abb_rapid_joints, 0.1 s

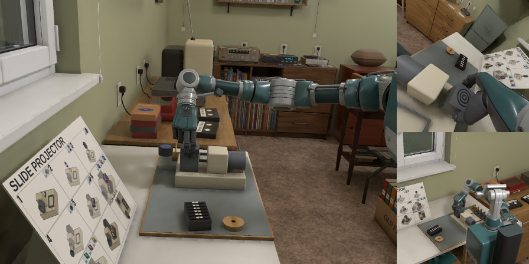R joints 78 26 -63 45 103 -92 -81, 652 -137 122, -1 0 -100, -15 99 0, 58, tips 15 10 125, 24 83 126, 6 83 126, -10 43 56, -22 42 51. Torso joints 577. Camera 460 1011 555, 14 -94 -31, -99 -16 4
MoveAbsJ [77.6,26.0,-62.5,45.1,103.0,-92.4,-80.6], vmax, fine, tool0;
g_MoveTo 57.6;
Set_thumb [14.8,10.1,124.8];
Set_index [23.8,82.7,125.8];
Set_middle [6.3,82.7,125.6];
Set_ring [-10.2,42.8,55.8];
Set_little [-22.3,41.8,50.5];
Set_torso [576.9];

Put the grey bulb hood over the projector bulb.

g_MoveTo 68.8;
Set_thumb [14.8,3.1,124.8];
Set_index [23.7,90.7,125.8];
Set_middle [6.3,90.7,125.6];
Set_ring [-10.2,41.8,59.8];
Set_little [-21.3,40.8,53.5];
